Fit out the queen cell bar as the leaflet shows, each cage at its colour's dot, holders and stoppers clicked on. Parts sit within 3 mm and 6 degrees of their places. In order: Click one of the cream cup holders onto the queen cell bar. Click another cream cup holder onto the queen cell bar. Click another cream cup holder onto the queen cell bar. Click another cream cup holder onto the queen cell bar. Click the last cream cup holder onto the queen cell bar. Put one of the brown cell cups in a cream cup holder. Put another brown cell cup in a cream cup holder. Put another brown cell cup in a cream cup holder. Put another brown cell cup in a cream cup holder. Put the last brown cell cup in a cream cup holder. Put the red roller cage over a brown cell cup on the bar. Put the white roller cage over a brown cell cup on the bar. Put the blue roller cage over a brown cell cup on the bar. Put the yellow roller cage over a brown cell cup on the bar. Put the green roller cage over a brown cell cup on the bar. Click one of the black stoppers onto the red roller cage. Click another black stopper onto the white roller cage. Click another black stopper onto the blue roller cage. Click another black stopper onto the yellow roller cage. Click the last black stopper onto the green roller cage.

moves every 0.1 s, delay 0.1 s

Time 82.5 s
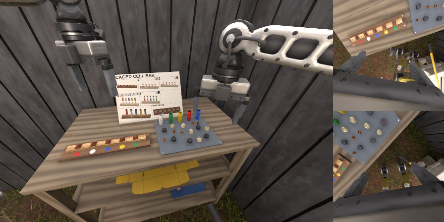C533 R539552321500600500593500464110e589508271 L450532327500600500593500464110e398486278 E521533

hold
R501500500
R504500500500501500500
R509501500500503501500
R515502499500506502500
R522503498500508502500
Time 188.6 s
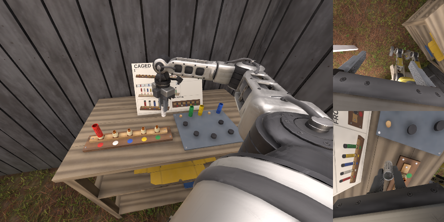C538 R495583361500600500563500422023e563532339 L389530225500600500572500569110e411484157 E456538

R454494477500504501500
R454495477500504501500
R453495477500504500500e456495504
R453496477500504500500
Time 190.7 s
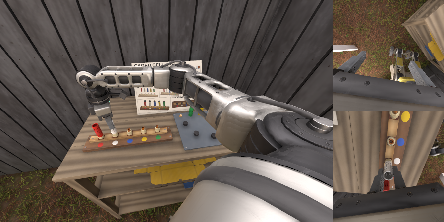C538 R441585335500600500548500412023e513533338 L389530225500600500572500569110e411484157 E456538

R500505500500489500500
R500504500500488500500
R500503500500488500500
R500502500500493500500
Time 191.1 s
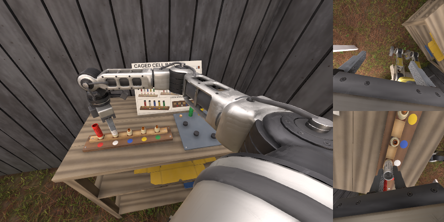C538 R441588335500600500562500421023e513534338 L389530225500600500572500569110e411484157 E456538

hold
hold
R500501500500500500514
hold
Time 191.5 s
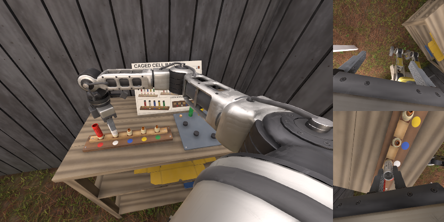C538 R441588335500600500567500425023e513534338 L389530225500600500572500569110e411484157 E456538

hold
hold
R500493500
R500482500
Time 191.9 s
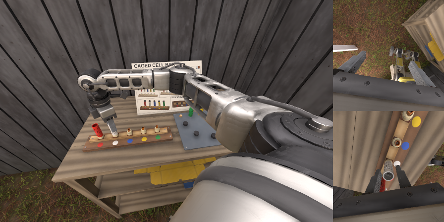C538 R441588335500600500567500425037e513534338 L389530225500600500572500569110e411484157 E456538

R505471502
R514465506
R528468510
R541477514
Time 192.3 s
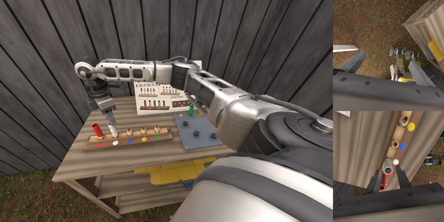C538 R444577336500600500567500425037e516530339 L389530225500600500572500569110e411484157 E456538

R549487517
R552493519
R552497518
R552500518
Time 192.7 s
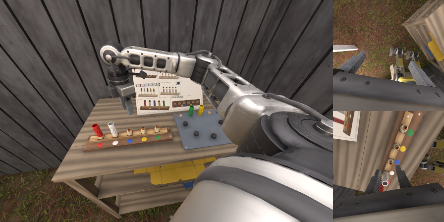C538 R464570343499600500567501425037e535527343 L389530225500600500572500569110e411484157 E456538

R552501518
R552502519e549499491
R552503519
R551504518
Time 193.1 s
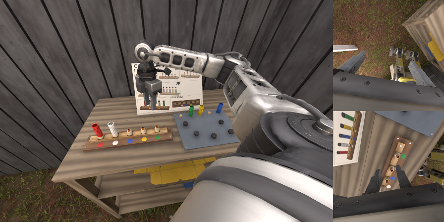C538 R486570350499600500567500425037e557528340 L389529225500600500572500569110e411484157 E456538

R551505518
R552506518
R552506518
R552507518
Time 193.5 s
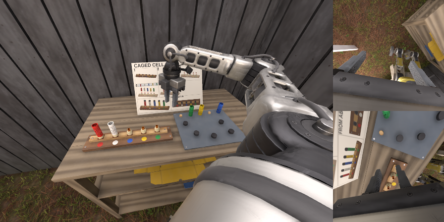C538 R509572358499600500567500425037e576529333 L389529225500600500572500569110e411484157 E456538

R552507519
R552508519
R551508518
R551508518
